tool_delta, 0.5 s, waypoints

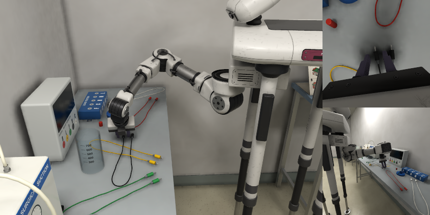R -189 671 1065, -6 86 50, 99 0 11, 34. Base. Camera 688, -1 45 89, 100 2 0

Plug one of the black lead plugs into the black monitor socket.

R500500501500500500468 B500500500
